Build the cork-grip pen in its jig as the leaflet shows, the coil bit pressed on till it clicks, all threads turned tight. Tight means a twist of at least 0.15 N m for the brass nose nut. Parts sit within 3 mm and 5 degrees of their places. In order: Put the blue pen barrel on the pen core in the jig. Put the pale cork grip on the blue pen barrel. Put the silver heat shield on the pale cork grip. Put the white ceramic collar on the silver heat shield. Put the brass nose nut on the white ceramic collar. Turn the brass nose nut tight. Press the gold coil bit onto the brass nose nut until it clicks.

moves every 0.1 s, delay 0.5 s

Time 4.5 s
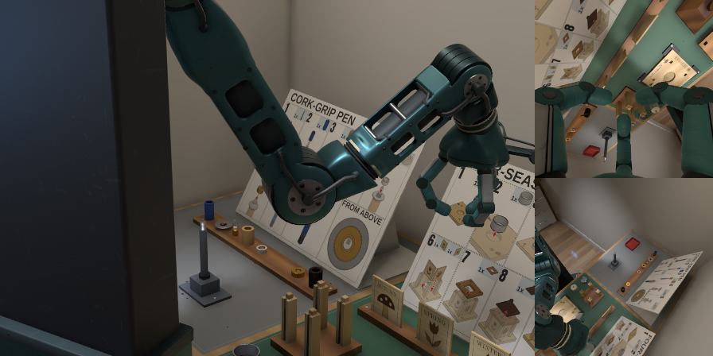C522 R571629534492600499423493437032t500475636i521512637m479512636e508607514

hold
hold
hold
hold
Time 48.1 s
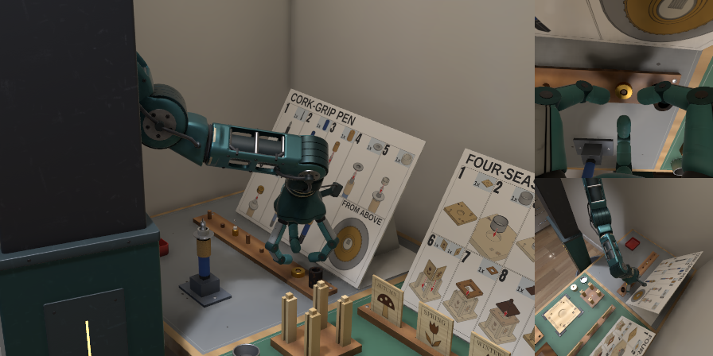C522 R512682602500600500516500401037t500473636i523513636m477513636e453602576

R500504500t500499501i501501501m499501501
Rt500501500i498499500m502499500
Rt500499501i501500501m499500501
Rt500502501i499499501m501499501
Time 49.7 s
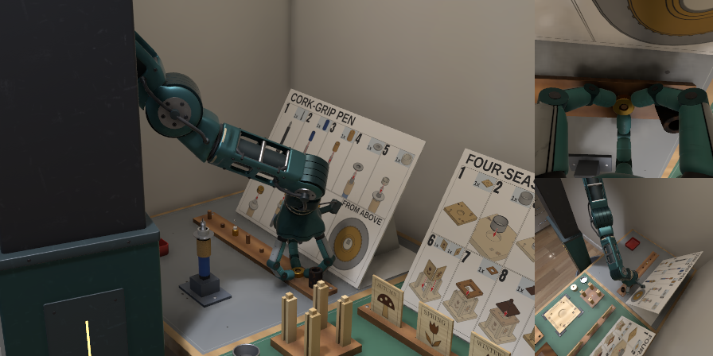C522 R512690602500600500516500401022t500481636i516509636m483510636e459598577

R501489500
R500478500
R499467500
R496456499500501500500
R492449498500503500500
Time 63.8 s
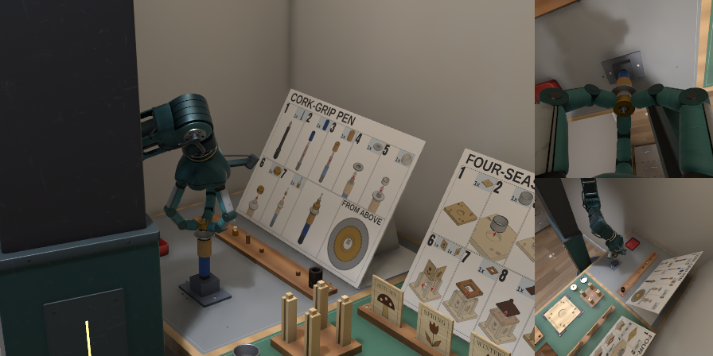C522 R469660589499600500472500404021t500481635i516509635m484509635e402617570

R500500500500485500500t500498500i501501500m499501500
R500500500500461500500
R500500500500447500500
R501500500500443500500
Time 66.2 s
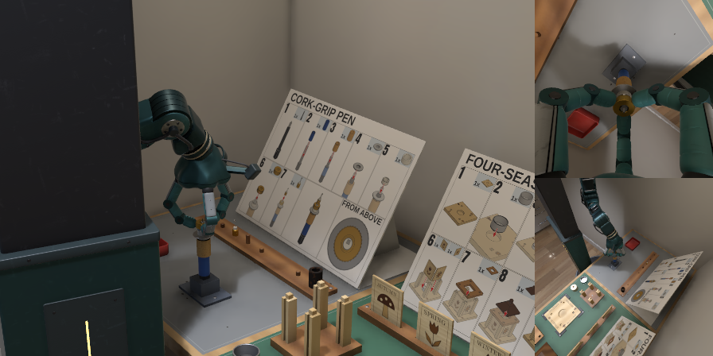C522 R468660589499600500426499433023t500480636i517510636m483510636e393616569

R501500500500444500500
R501500501501442500500t500499500
R501500500501442500500t500501500
R501500500501454501500i499499500m501499500
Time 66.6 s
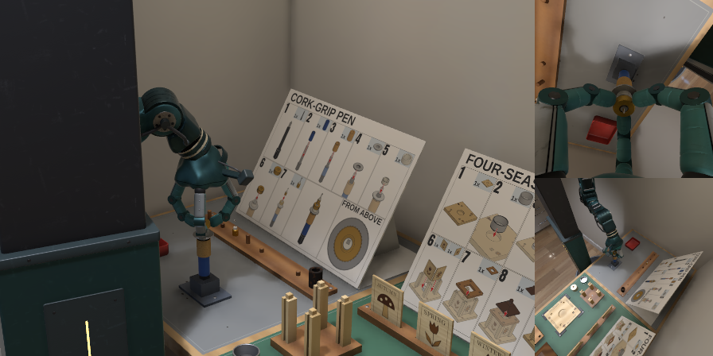C522 R468660589500600500416500445024t500480636i518510636m482510636e390615567

R500500500500472501500t500504498i495497497m505497497
R499500500500502501500t500501499i499499499m502499499
R499500500500533501500t500504498i495497497m505497497
R499500499500552501500t500506497i493496496m508496495
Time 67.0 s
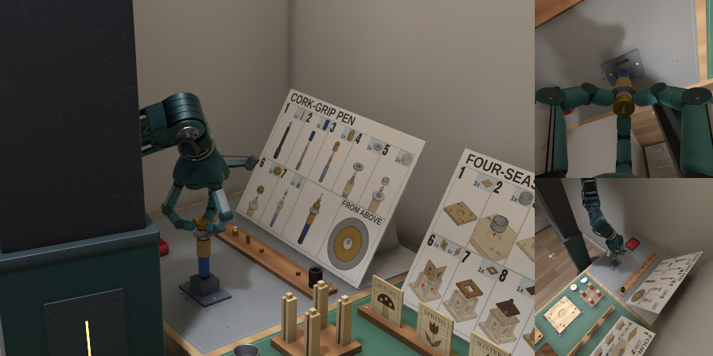C522 R468660589501600500481500402028t500478636i519511636m481511636e399616570

R499500500500558500500t500507496i491495495m509495494
R499500500500558499500t500506497m508495495
R500499500500556499500t500505498i494496497m507496497
R501499500500545499500t500502499i497498498m503498498
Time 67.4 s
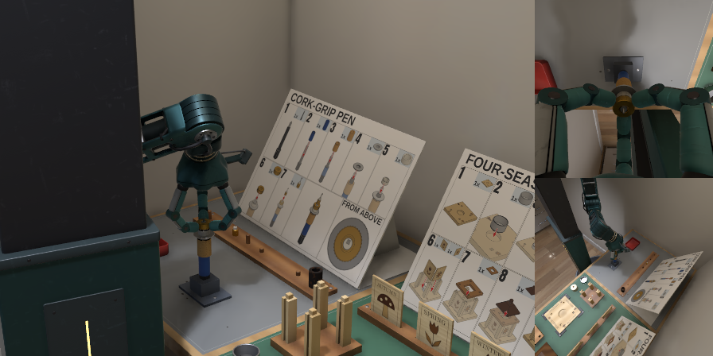C522 R469660589500600500504500400024t500480635i517510635m482510636e406617570

R501499501500528499500t500500499i499500500m500500499
R500499500500502499500t500499500i501500500m499500500
R500500500499474500500t500498500i501501500m499501500
R500500500499454500500
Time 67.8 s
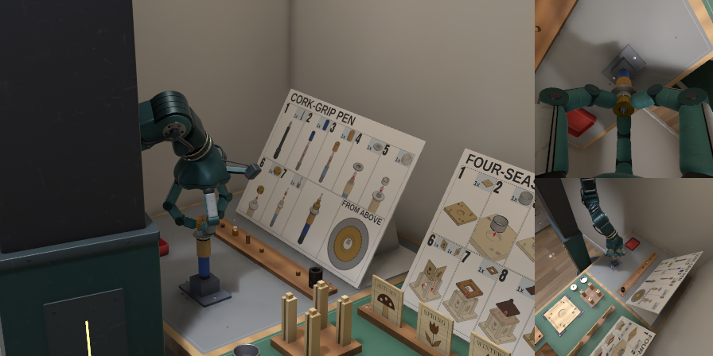C522 R468660589499600500430499429020t500482635i515509634m484509635e394616569

R501500500500445500500m500500499
R501500500501443500500t500500499i500500499m500500499
R501500500501442500500
R501499500501449500500t500500501i501500501m499500501
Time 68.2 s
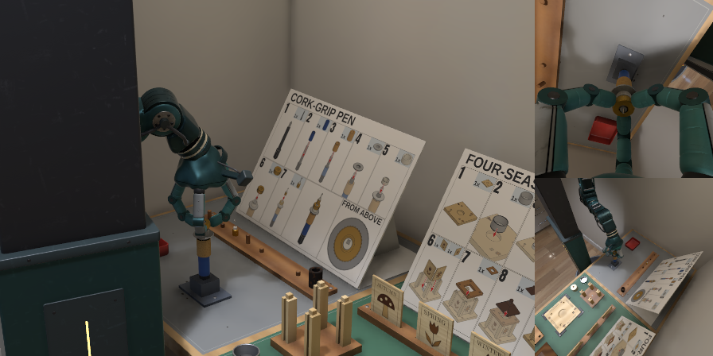C522 R468660589500600500414500449023t500480635i517510635m483510635e390615567

R500499500500466501500t500503500i497498499m503498499
R500500500500492501500t500506498i493496497m507496497
R500501500500524501500t500507497i492495496m508495496
R499501499500548501500t500505497i494496496m507496496
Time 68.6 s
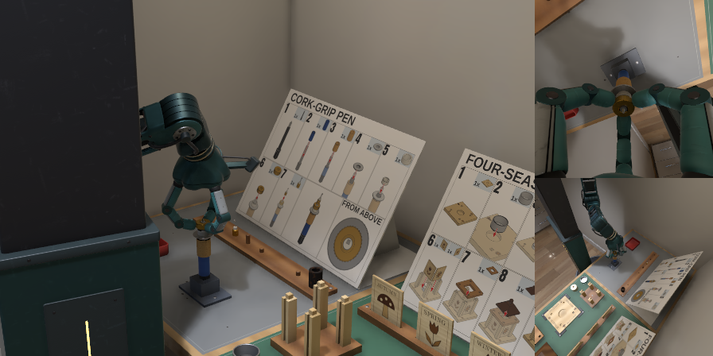C522 R468660589500600500475500403025t500479635i517510635m482510635e398616570

R499500500500557500500t500505498i494497497m506496497
R499500500500557500500t500504498
R499500500499557500500i495497498m505497498
R500500500499551499500t500502499i497498499m503498498
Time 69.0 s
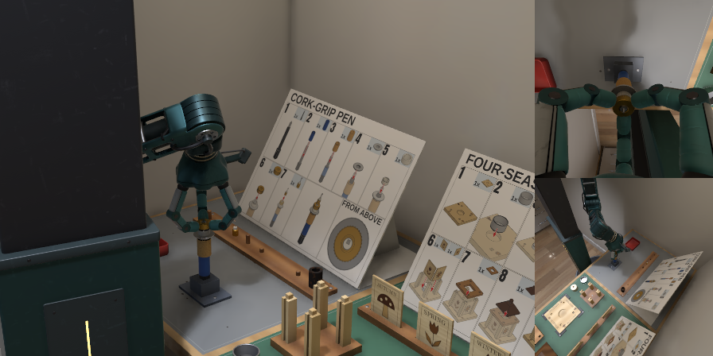C522 R469660589500600500508500400021t500481635i516509635m483510635e406617570

R501500501500534498500t500501500i499499500m501499500
R501500500500511499500t500499500i501500500m499500500
R500500500500482500500t500498500m499501500
R500501500500459500500i501501499
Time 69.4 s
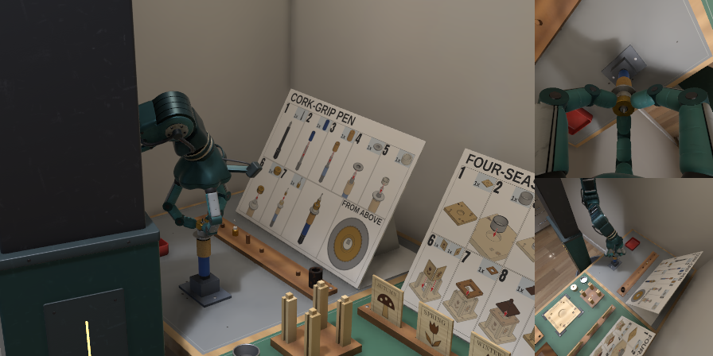C522 R468660589499600500434499424020t500482635i516509635m484509635e395616569

R500501500500447500500
R501500500500443500500m500500499
R501499500501442500500
R501499500501445500500t500501501i500500502m501499501
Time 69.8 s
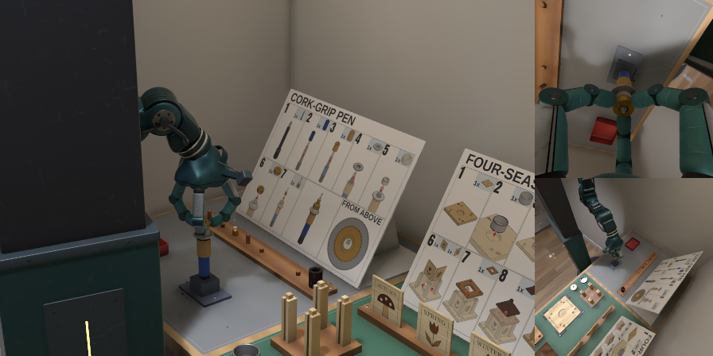C522 R468660589499600500412500452023t500480636i517510635m483510636e390615567

R501500500500460500500t500502499i498499500m502499499
R500500500500482501500t500505498i495497498m506496497
R500500500500515501500t500507496i491495494m509495494
R499500500500542501500t500505497i494497496m507496496
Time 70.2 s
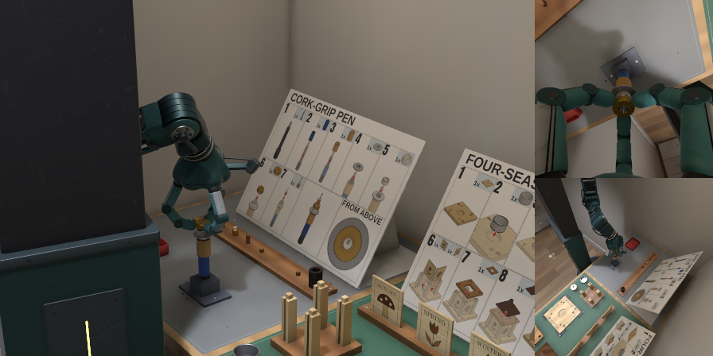C522 R468660589500600499469499405025t500479636i517510634m482510635e397616570

R499500499500555500500t500505498i494497497
R499500500500558500500
R499500500500557500500t500504499i495497498m505497498
R500499500499554499500t500503499i496498498m504498498
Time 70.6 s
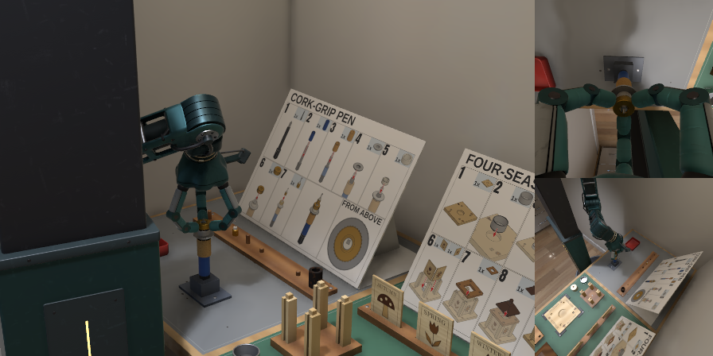C522 R469660589500600500512500401022t500481635i516510635m483510635e406617570

R501499500499539499500t500501499i499499499m502499499
R501500501500522499500t500500499i500500499m500500499
R500500500500509499500t500499499i501501499m499500499
Rt500498500i501501500m499501500
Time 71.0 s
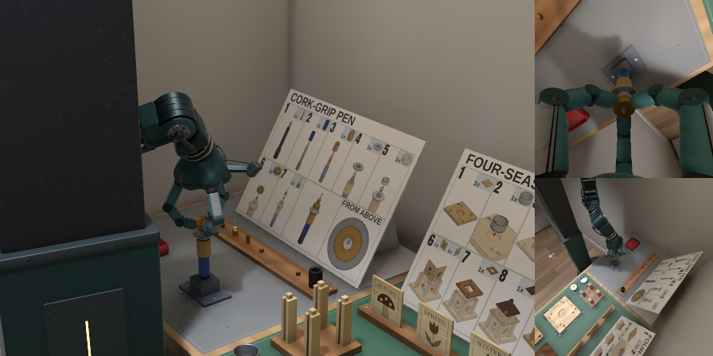C522 R468660589499600500439499421020t500482635i516509635m484509635e395616569

Rm499500500
R500500500500500500500t500499500
R500500500500498500500
R500500500500481500500
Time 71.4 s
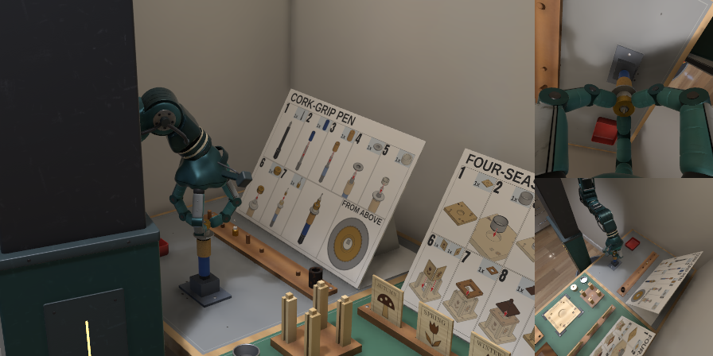C522 R468660589499600500409500459022t500481635i517510635m483510635e390615566

R500500500500461500500
R501500500500449500500
R501500500500444500500
R501500500500442500500t500499500
R501500500501443500500t500500501i501500501m500500501
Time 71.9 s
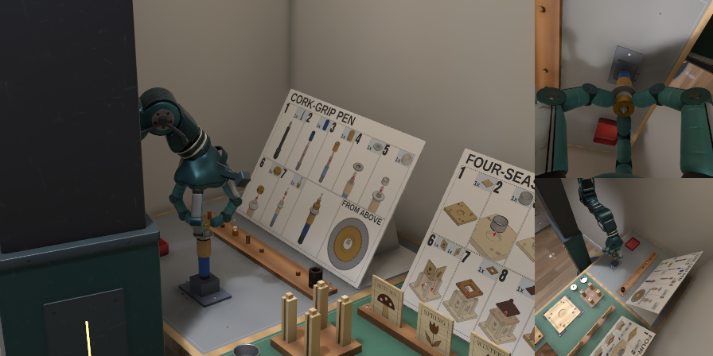C522 R468660589500600500409500458025t500479635i518510635m482511635e390615566

R501499500501456501500i500500501
R500499500500475501500t500504499i496498498m504498498
R500500499499505501500t500502501i499499501m502499501
R499501499500535501500t500502499i497498499m503498498
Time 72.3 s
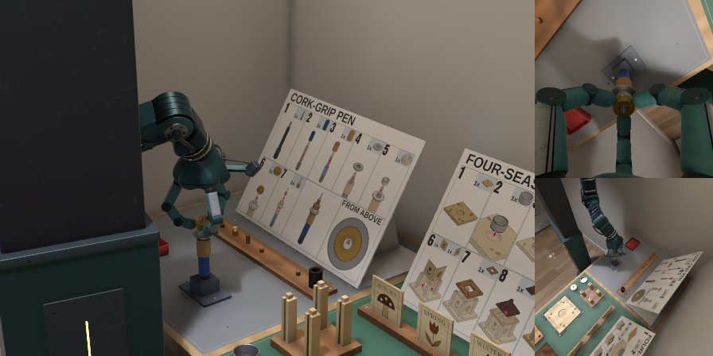C522 R468660589500600500454500411025t500479635i518510635m482511635e396616570

R499501499500553500500t500504498i494497497m506496497
R499500500500558500500t500506496i493496495m508496495
R499500500499557500500t500504498i495497497m505497497
R500499500499556499500t500504498
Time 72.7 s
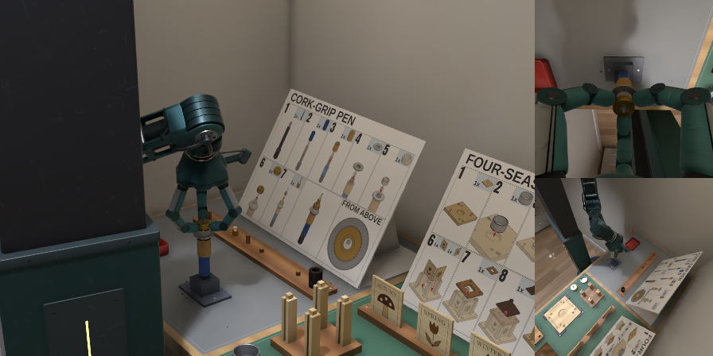C522 R469660590500600500514500401025t500479636i518510636m482510636e406617570

R501499501500544498500t500502499i498499499m502499499
R501499501500527498500t500499500i500500501m500500501
R500499500500499499500i501500500m499500500
R500500500500471500500t500498500i501501500m499501500
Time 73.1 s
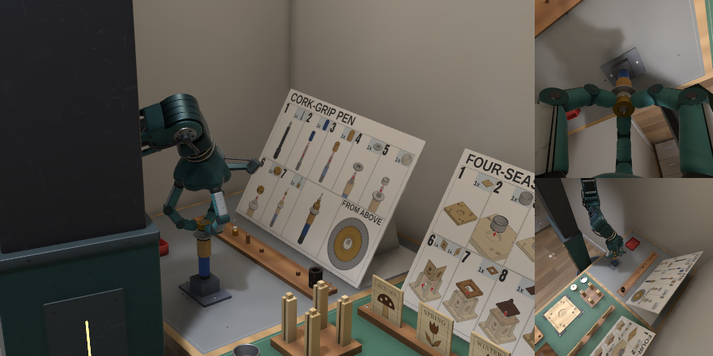C522 R468660589499600500453500412021t500481635i516509635m484509635e396616570

R501500500500452500500i501501499
R501500500500445500500
R501500500500443500500
R501500500501442500500
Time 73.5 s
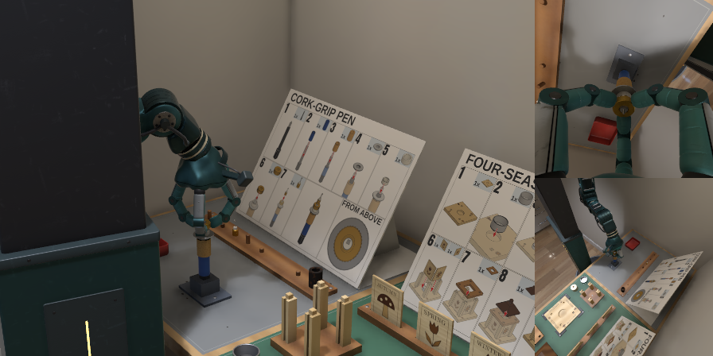C522 R468660589500600500410500456021t500481636i516509636m483510636e390615566

R501499500501451500500t500501500i500500501m501500500
R500499500500468501500t500504498i496498498m505497497
R499500500500495501500t500507497i492495496m509495495
R500501500500527501500
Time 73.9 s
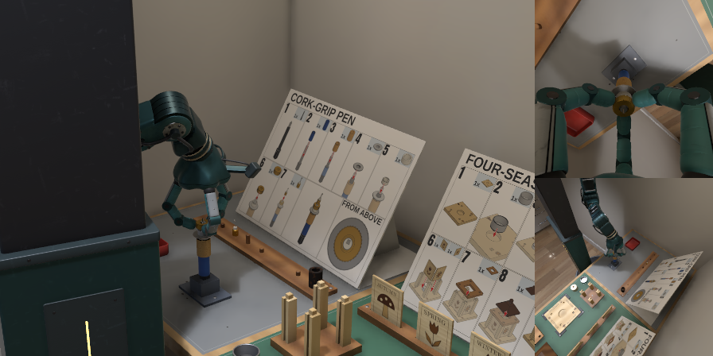C522 R468660589500600500448500415025t500479636i518510635m482510636e395616569

R499500499500549501500i494496496m506496496
R499500500500556500500t500503498i495497497m505497497
R499500500500557500500t500503499i496498498m504497498
R500500500499557500500t500502499i497498498m503498498
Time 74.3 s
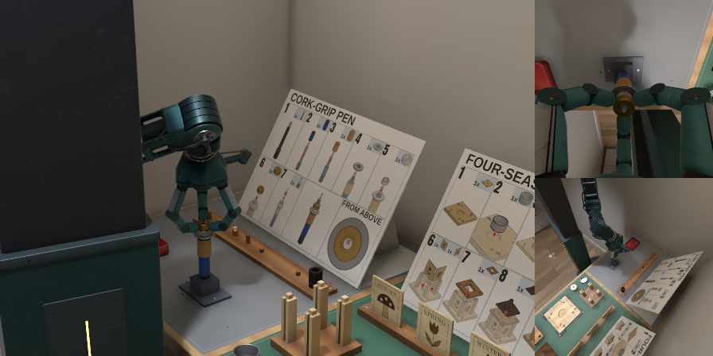C522 R469660589501600500513500401024t500480636i518510635m483510636e406617570

R500500500499549499500t500501499i498499499m502499499
R501500501500532498500t500501500i499500500m501500500
R500500500500509499500t500499500i501500500m500500499
R500500500500479500500t500499500i501501500m499501500
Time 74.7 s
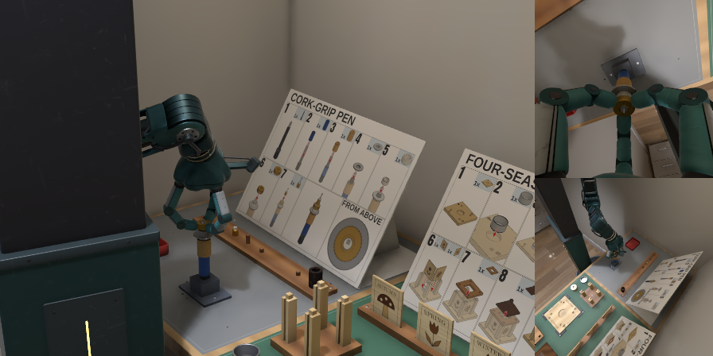C522 R468660589499600500459500409020t500482635i516509635m484509635e397616570

R500500500500457500500t500498500
R501500500500446500500
R501500500500443500500m500500499
R501500500501442500500
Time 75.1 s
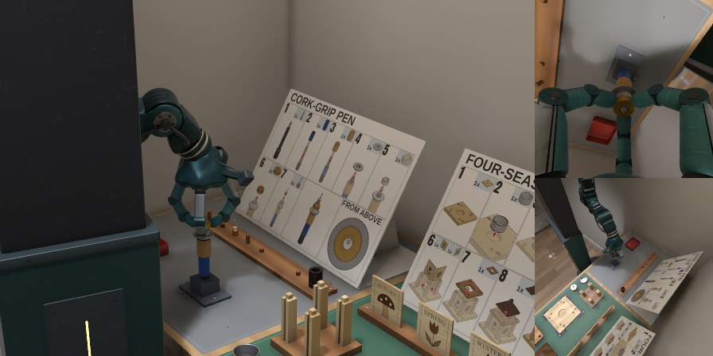C522 R468660589500600500411500454022t500481635i517510635m484510636e390615567

R501500500501446500500t500502501i499500501m501500501
R500499500501463501500t500503499i497499499m503498499
R500499500500486501500t500506498i494496497m507496497
R500500500500518501500t500507496i491495494m509495494
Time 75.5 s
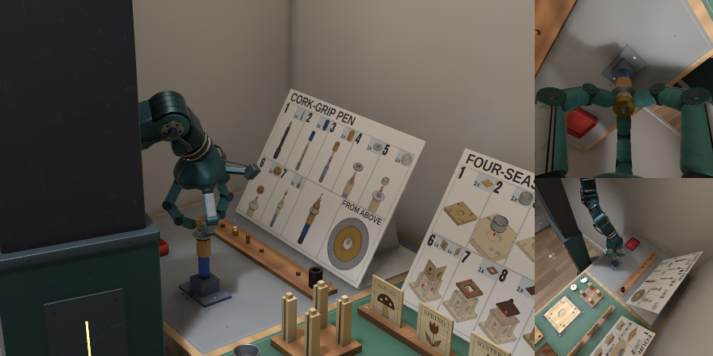C522 R468660589500600499443499418025t500479636i518510635m482510636e394616569

R499500500500543501500t500504497i494497496m506496496
R499500499500556500500t500503498i496497497m505497497
R499500500499558500500i496498498m504498498
R499500500499557500500t500502499i497498498m503498498
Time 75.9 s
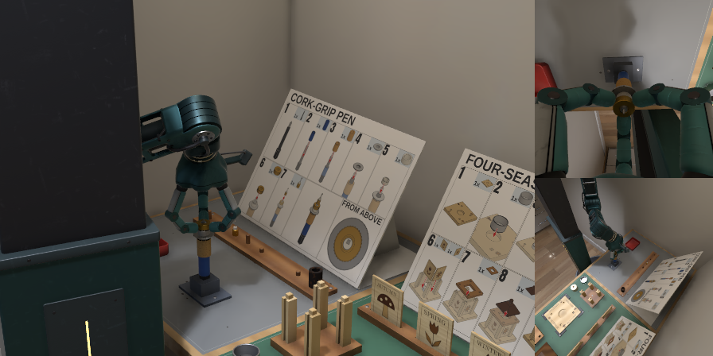C522 R469660589501600500511500401024t500480636i517510636m482510636e406617570

R500499500500552499500t500501499i498499499m502499499
R501499500500537498500t500501500i499500500m501499500
R501500501500517499500t500499500i501500500m500500499
R500500500500488500500t500499500m499500500
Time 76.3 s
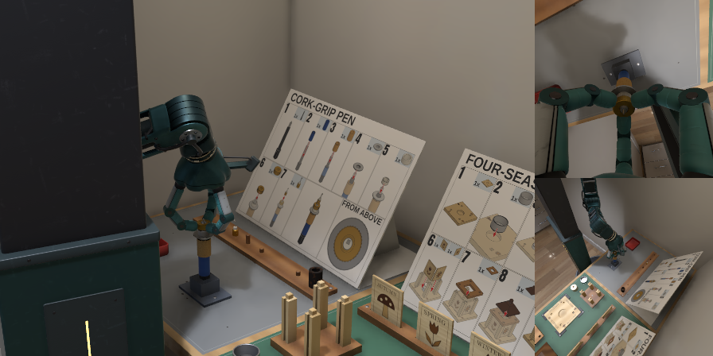C522 R469660589499600500464500407021t500481635i516509635m484509635e398616570

R500500500500462500500t500498499i501501499
R500500500500448500500t500499500
R501500500500444500500
R501500500501443500500m500500499
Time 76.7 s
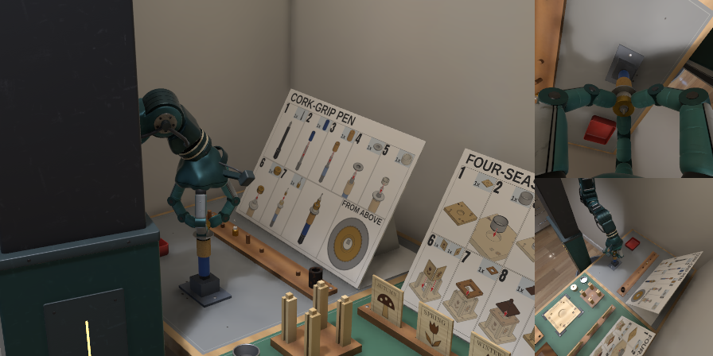C522 R468660589499600500412500452022t500481635i516510635m483510636e390615567

R501500500501443500500t500501501i501500502m501500501
R500499500501457500500t500501500i500500501m501499500
R500499500500475501500t500504499i496498499m505497498
R500500500500489501500t500507496i492495495m509495494
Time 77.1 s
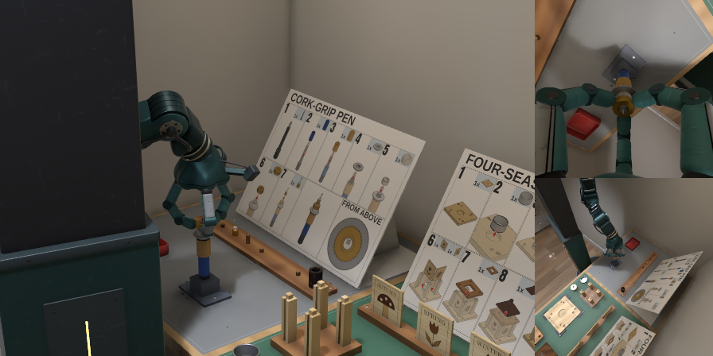C522 R468660589499600500438499421025t500479635i518510635m482510636e393616569

hold
Rt500504498i494497497m506497497
Rt500503499i496497498m504498498
R500499500499502500500t500502499i496498498m503498498
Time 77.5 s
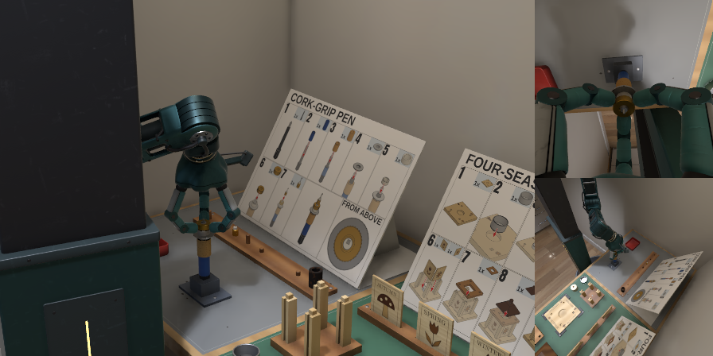C522 R469660589501600500509500400025t500479636i518511636m483510636e405617570

R500500500499519500500i497498498m503498498
R499500500500541500500t500501499i498499499m502499499
R499500499500554500500
R499500500500558500500
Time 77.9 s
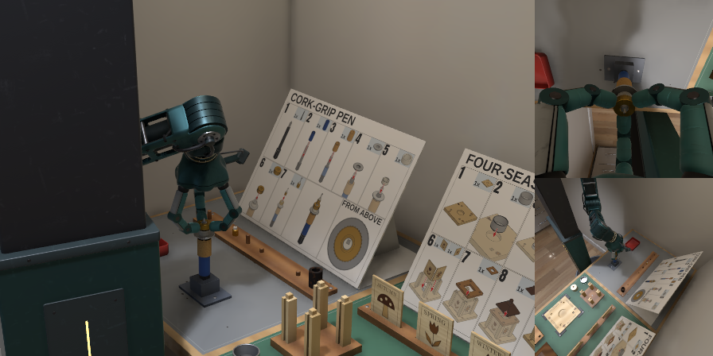C522 R469660589500600501518501402021t500481635i517510635m485509635e407617570

R499500500500557500500
R500500500500555499500m502499499
R501500500500542499500t500501500i499499500m501500500
R501500501500524499500t500499500i501500500m500500499
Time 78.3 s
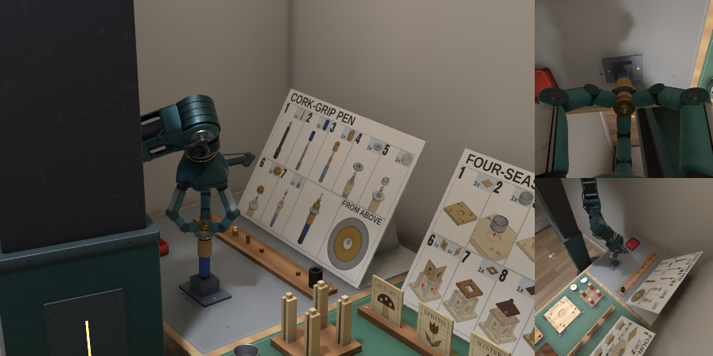C522 R469660589500600500490500400022t500481636i517510635m484509635e402617570

R500500500500496499500m499500500
R499500500499469500500t500498500i502501500m499501500
R500500500500451500500
R501500500500444500500
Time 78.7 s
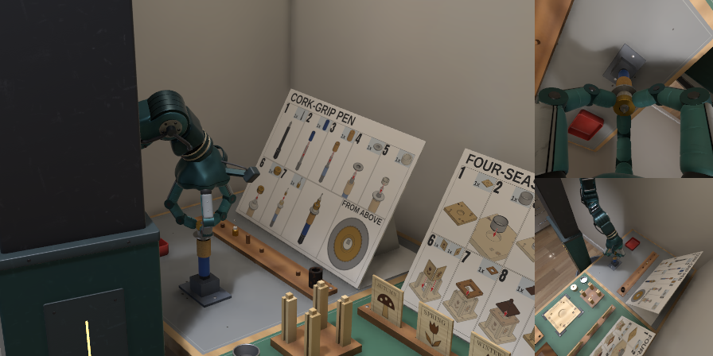C522 R468660589499600500421499439022t500481636i517510635m484509636e391615568

R501500500501442500500t500499500i499500500m499501500
R501500500501442500500
R501499500501452500500t500501500i500500501m500500501
R500499500500470501500t500503499i498499499m503498498
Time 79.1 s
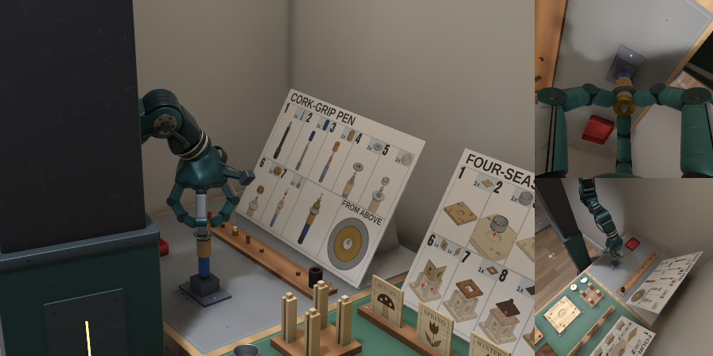C522 R468660589499600500420499440025t500479636i519511636m483510636e391615568

R499500500500499501500t500502501i499499501m501499501
R499501500500530501500t500502500i497498499m503498499
R499501500500551501500t500503498i495497497m505497497
R499500500500557500500
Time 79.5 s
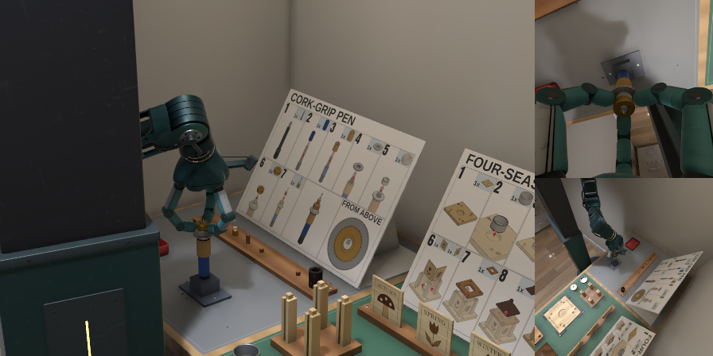C522 R468660589501600500490500401027t500478636i519511636m482511636e402617570

R500499500500557500500t500504498i495497497m505497497
R500499500499556499500
R501499500500548499500t500502499i498499499m503498499
R501499500500531498500t500500499i500500499m501500500
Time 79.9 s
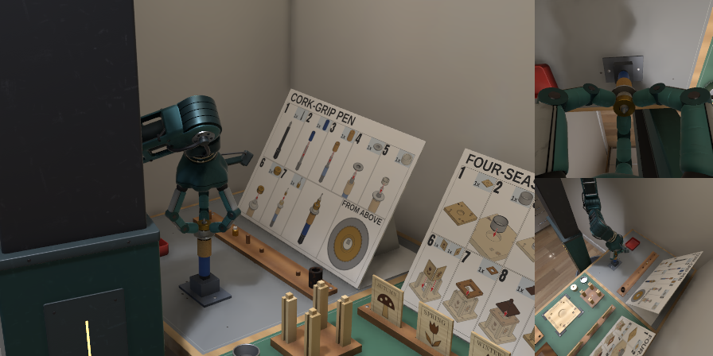C522 R469660589500600500496500400024t500480636i518510636m483510636e403617570

R500499500500505499500t500499500i501501500m499500500
R500499500500476500500t500498500i502501500m498501500
R500500500500456500500
R501500500500446500500
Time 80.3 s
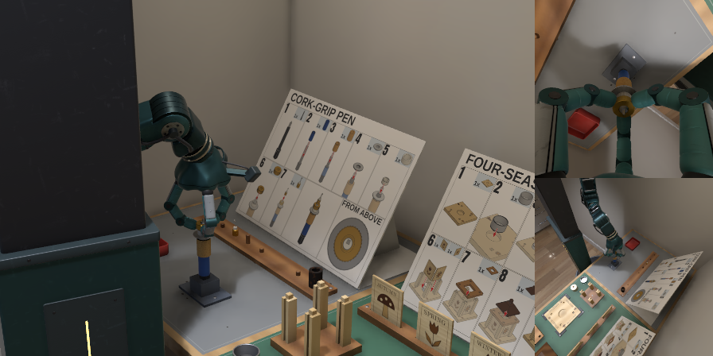C522 R468660589498600500432499427021t500481635i516509635m484509635e392616568

R501500500500443500500
R501500500500441500500
R500500500501447500500t500502501i498499501m501500501
R500499500501465501500t500502500i498499500m502499499
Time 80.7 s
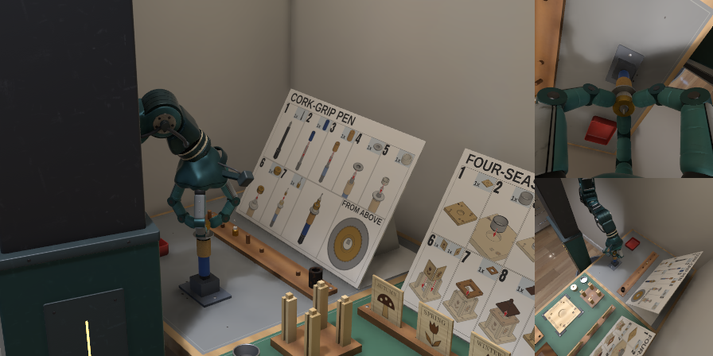C522 R468660589499600500417500444024t500480636i518510635m483510636e390615567

R500500500500489501500t500505498i495497497m506497496
R500500500500521501500t500500501i500500501m501500500
R499500500500546501500t500500501i500500501
R499500500500556500500t500500501
